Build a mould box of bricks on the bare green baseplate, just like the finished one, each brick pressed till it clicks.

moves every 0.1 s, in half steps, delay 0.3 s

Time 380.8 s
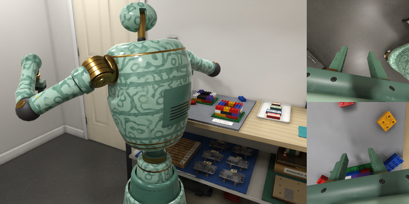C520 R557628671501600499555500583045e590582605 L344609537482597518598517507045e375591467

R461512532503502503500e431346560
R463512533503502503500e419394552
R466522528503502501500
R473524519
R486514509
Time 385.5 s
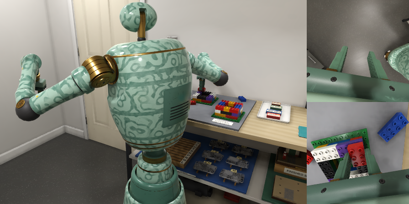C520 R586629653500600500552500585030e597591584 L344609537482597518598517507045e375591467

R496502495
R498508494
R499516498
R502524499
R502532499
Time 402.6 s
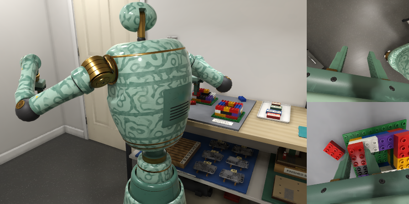C520 R573631633501600501552499586030e597595568 L344609536482597518598517508045e375591468

R500502500500500500500
R500500500
R500500500500500500515
hold
hold
hold
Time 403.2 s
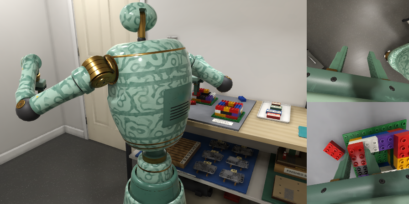C520 R573631633501600501552499586030e598595567 L344609537482597518598517507045e375591468

R500496500
R497474499500498500500
R487456500500494500500
R446458503500482500500e515462539
R402472507500470500500e503474565
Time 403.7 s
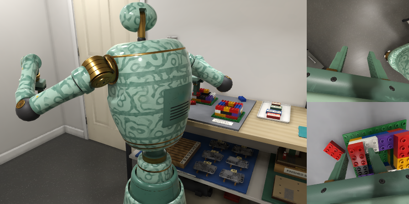C520 R573630633501600501551499586045e598595567 L344609537482597518598517507045e375591468

R375488504500468500500e492476586
R367496498498472501500e485472597
R366502490498476501500e475470605
R367506486501478502500
R366510479501478502500
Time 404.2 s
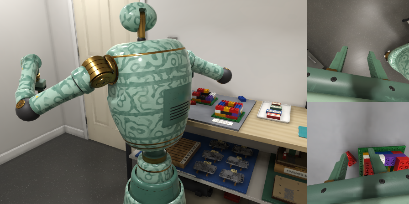C520 R552623634501600501533499594045e600586580 L344609537482597518598517507045e375591468

R369512476499480503500
R383512473499482503500
R400512473501484502500
R406512471501484502500e379344599
R395518464501480502500
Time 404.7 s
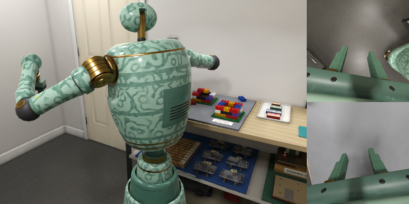C520 R518625629501600500515500599045e590573610 L344609537482597518598517508045e375591468

R385526455499476503500
R395530454500474504500
R416530459498476505500
R446528471498482505500
R468522484499488503500
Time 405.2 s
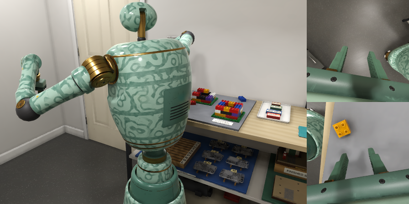C520 R491630620502600501497499600045e553538635 L344609537482597518598517507045e375591468

R487512494
hold
hold
hold
hold
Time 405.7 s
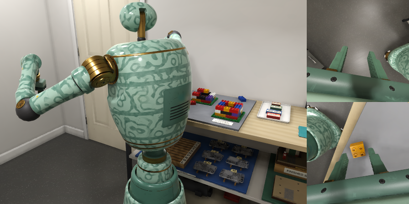C520 R480636615501600500485500599045e533538639 L344609537482597518598517507045e375591468

R500514500
R500528500
R500530500
R500522500
R502512499501498502500e494504500
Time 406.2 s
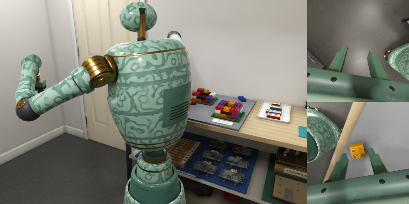C520 R480638615500600500485500599045e533538639 L344609537482597518598517507045e375591468

R501504497
hold
hold
R500500500500500500460
R500500500500500500460
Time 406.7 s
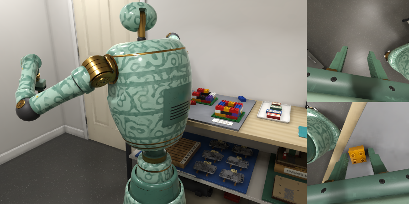C520 R480642615500600500484500599045e530541639 L344609537482597518598517507045e375591468

R500498500500500500460
R502498499
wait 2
R500500500500500500469
hold
R503496501500502500500
R514478508500508500500
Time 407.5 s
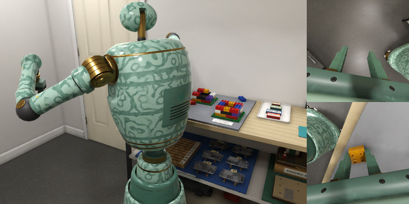C520 R480642615500600500484500599030e530541639 L344609537482597518598517507045e375591468

R530458517500514500500
R563448536500520500500
R594452550499526498500e651504469
R604462549499524498500
R602470543501520497500
R592476534501516497500
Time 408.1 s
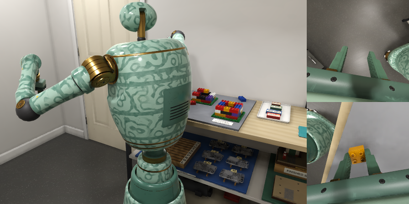C520 R487635619499600500493500600030e543537637 L344609537482597518598517507045e375591468

R577484523499512498500e614668417
R568488517499510498500e576654416
R575488519500510496500e552602421
R590484518501514497500e548574412
R614482519501516497500
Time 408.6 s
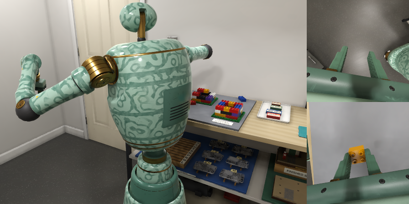C520 R510627629498600500510501599030e582563620 L344609537482597518598517507045e375591468

R633482514501520497500
R639484508501520497500
R639486500500520496500
R640490491499522496500e522516400
R636494481499524498500e513516403
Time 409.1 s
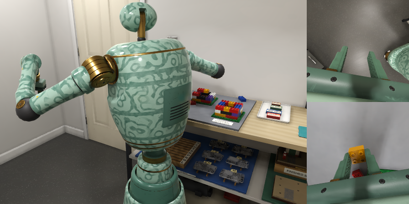C520 R536623633498600500523500597030e596584594 L344609537482597518598517507045e375591468

R629498475499524498500e506514412
R610508474499524496500e499516430
R584520479500522496500
R551528487501516497500
R521532494
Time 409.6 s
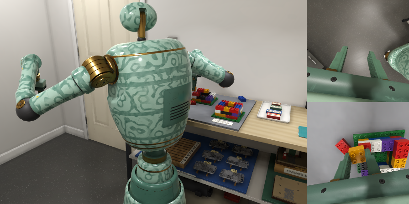C520 R571621630498600500542501591030e601589568 L344609537482597518598517507045e375591468

R506526498e491514493
hold
hold
hold
R498506501
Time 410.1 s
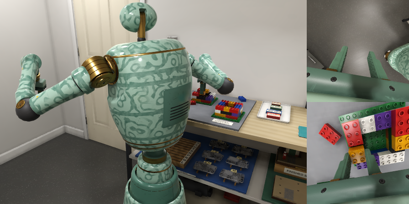C520 R582628627500600500552500585030e597596560 L344609537482597518598517507045e375591468

R494512502499498498500
R498510505
R500504506
R500500500
R496500495
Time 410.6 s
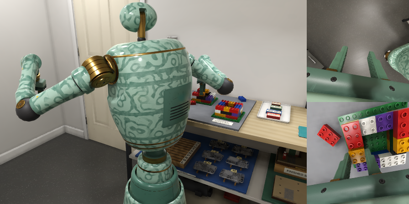C520 R582630627501600500551500586030e597596560 L344609537482597518598517507045e375592468

R498506494
R499514498
R502522499e493510494
R502526499e493510494
R502526499e493512492
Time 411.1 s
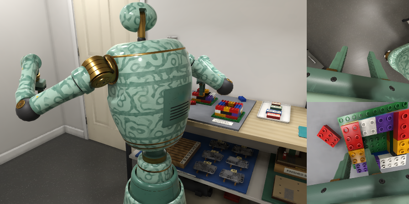C520 R581630627501600501551499586030e597597560 L344609537482597518598517507045e375591468

hold
hold
hold
R502514499500500500500
R500502500
R500500500
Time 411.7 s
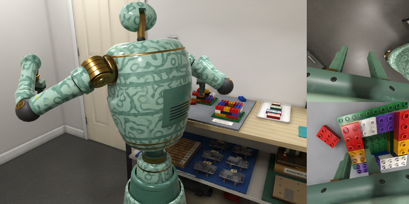C520 R581631627501600501551499586030e597596560 L344609536482597518598517508045e375592468

R500500500500500500515
hold
hold
hold
R502496499
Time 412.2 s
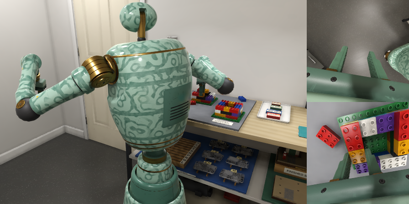C520 R581631627501600501551499586045e597595560 L344609537482597518598517507045e375591468

R502476499500498500500
R494458496500492500500
R468460484500468500500
R441478469498444501500e504494499
R424500462498430501500
R424518462499432503500
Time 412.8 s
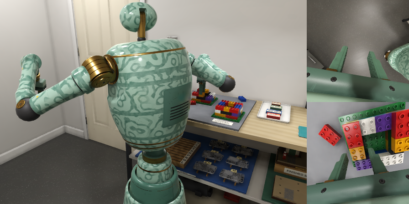C520 R581626627501600501549499587045e600591560 L344609537482597518598517507045e375591468

R447536473499452503500
R475548486499474503500
R492550496e473540485
R497542499500496500500e478530487
R500524500
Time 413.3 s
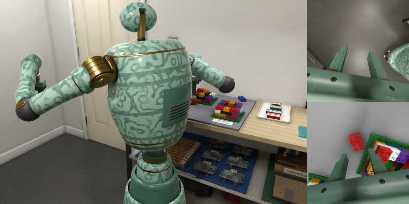C520 R565628619501600500499500600045e598595559 L344609537482597518598517507045e375591468

R500508500
hold
hold
R503512501500502500500e499502496
R503524501e495504493
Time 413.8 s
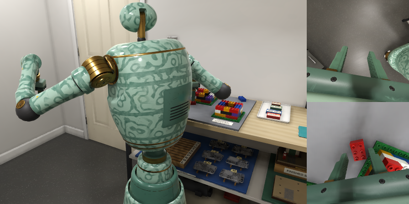C520 R564636619500600500494500600045e593602556 L344609537482597518598517507045e375591468

R501526502500502500500e491510493
R501520502
hold
hold
hold
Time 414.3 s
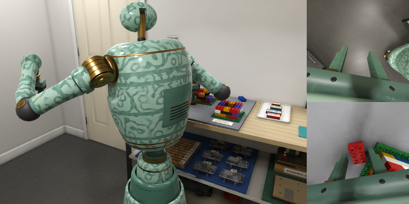C520 R564640619500600500496500600045e592603555 L344609537482597518598517507045e375591468

R500500500500500500460
R500500500500500500460
R500500500500500500469
hold
R501484497
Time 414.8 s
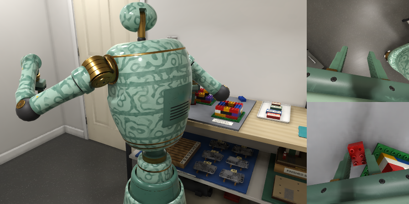C520 R564641619500600500496500600031e591604555 L344609537482597518598517507045e375591468

R501458497
R502430499500502500500
R504410500500506500500e551416528
R529414502498522501500e541424512
R569438506499544503500e525442486
R600466510499558503500e512464470
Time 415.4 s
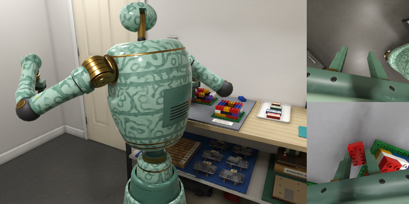C520 R564633619501600500496500600030e597596557 L344609537482597518598517507045e375591468

R610488510500558500500e503486467
R595508507501550497500e495504476
R566524505501540497500e491516486
R536534504499528498500e488528492
R515536501
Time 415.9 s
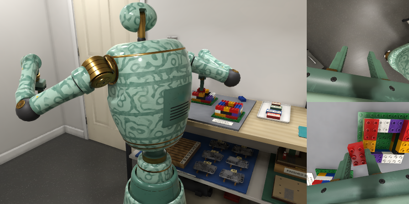C520 R582619621499600500533500595030e603583554 L344609537482597518598517507045e375592468

R504528499
R500512500
hold
R500500500
hold
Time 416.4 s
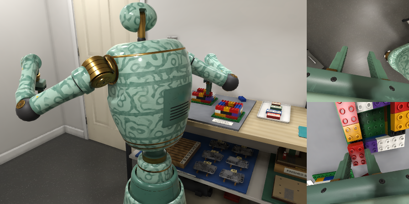C520 R591627622500600500551500586030e600589552 L344609537482597518598517507045e375592468

hold
R494508502
R491514503
R496512506
R502504506
R500502500
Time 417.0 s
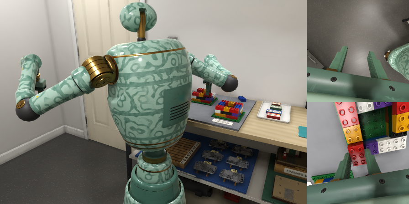C520 R590628622500600500551500586030e600590552 L344609537482597518598517507045e375592468

R496500495
R496508495
R499516498
R502524499
R502528499
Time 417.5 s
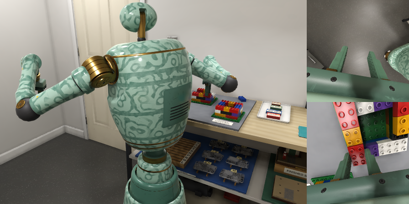C520 R590629622500600500551500586030e599591553 L344609537482597518598517507045e375592468

R502528499
hold
hold
R502514499e492514496
R500504500500500500500
R500500500
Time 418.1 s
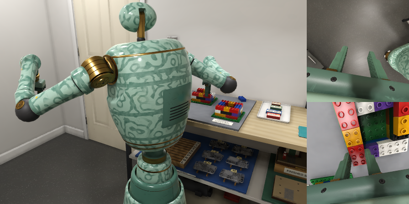C520 R590630622501600501551499586030e599592553 L344609536482597518598517508045e375592468

R500500500500500500515
hold
hold
hold
R502496499
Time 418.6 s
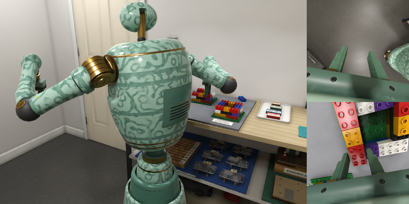C520 R590630622500600501551499586046e599592552 L344609537482597518598517507045e375592468

R501478497500502500500
R505460496500508500500
R520462486500532500500
R544474475500558500500e505478473
R572494458501576502500e488506457
R593510446501582502500e482514445
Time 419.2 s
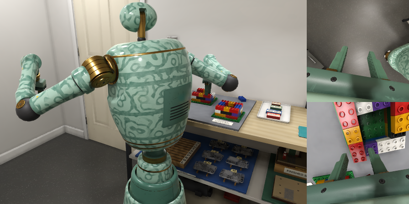C520 R590626622501600501553499585045e601588552 L344609537482597518598517507045e375591468

R601526439498580501500e480514446
R598536442498576501500e478520459
R581544453500570500500
R560546465499562498500
R535540479497544499500
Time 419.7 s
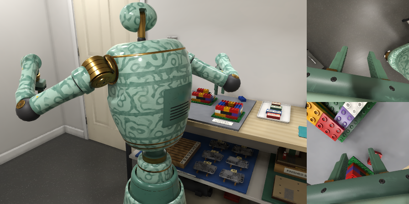C520 R609625611500600501593500536045e598587541 L344609537482597518598517507045e375592468

R517530489497526499500
R507516497
hold
R500500500502500499500
hold
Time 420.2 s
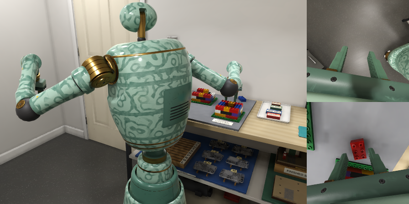C520 R622635602499600500599501489045e595592537 L344609537482597518598517507045e375592468

hold
R500512500e493514505
R500524500e488524507
R500526500e488524507
R500520500
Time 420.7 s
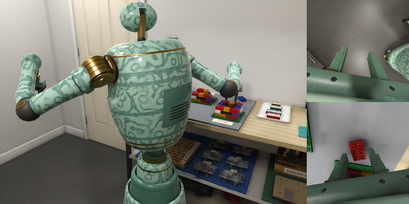C520 R623636602500600500599500488045e594593537 L344609537482597518598517507045e375591468

R500512500
hold
hold
hold
R500500500500500500460
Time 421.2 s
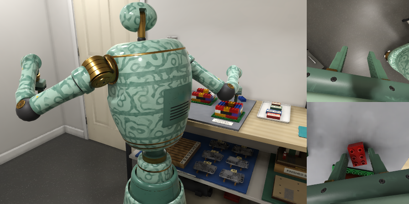C520 R623641602500600500599500488045e592597538 L344609537482597518598517507045e375591468

R499500498500500500460
R500500500500500500469
hold
R501490502500496500500
R498472505500486500500
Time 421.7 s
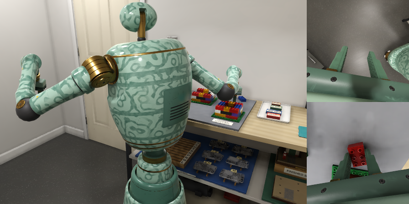C520 R623642602500600500599500488030e592597538 L344609537482597518598517507045e375591468

R488452524500468500500
R474436550500446500500e535460536
R462434576500434500500e537464559
R453442592500432500500e535466577
R450452600500434500500e529470589
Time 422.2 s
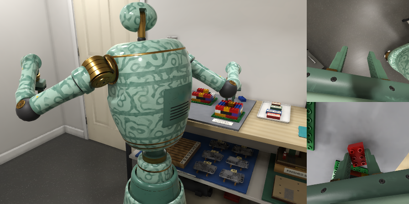C520 R621635606500600500600500504030e594593539 L344609537482597518598517507045e375591468

R449462602500434500500e519480596
R450474595500436500500e507492593
R457488584502436499500
R468504563503444501500
R482518537503460501500
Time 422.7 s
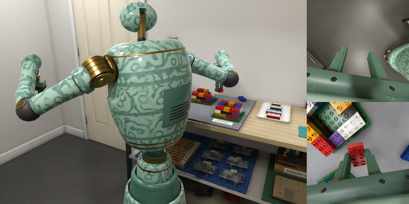C520 R609622631500600499579500561030e602585559 L344609537482597518598517507045e375592468

R493526515500478500500
R500530504
R500524500500498500500
R499512498
hold
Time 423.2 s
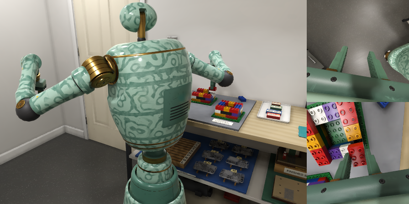C520 R603625642500600500552500586030e600589573 L344609537482597518598517507045e375592468

hold
R497508503
R493516505
R494512500
R497504497
R500500500e494508502
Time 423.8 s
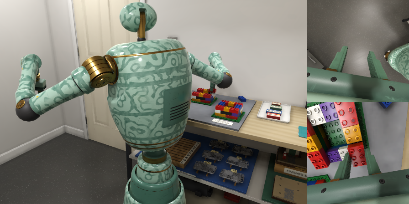C520 R602628643500600500551500586030e599591573 L344609537482597518598517507045e375592468

R502500506
R501508504
R500514500
R501522497
R501530497
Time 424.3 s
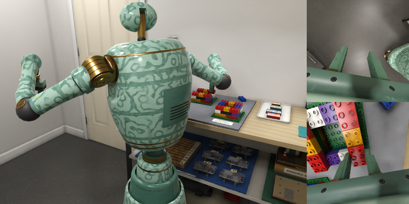C520 R602630643500600500551501586030e598593574 L344609537482597518598517508045e375591468

R499528498
hold
R501526497498500501500
hold
R501524497
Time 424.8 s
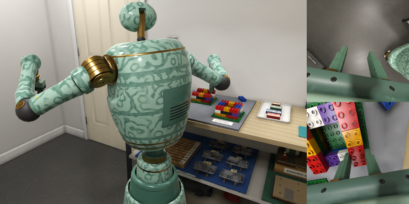C520 R602631643500600501551499586030e597595574 L344609536482597518598517508045e375592468

R501514497
R501502497500500500500
R500500500
R500500500500500500515
hold
hold
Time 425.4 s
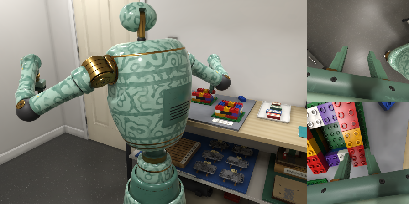C520 R602631643500600501551499586030e597594574 L344609537482597518598517507045e375592468

hold
R499496498
R501476497
R507458497500506500500
R533458496500526500500e517468500
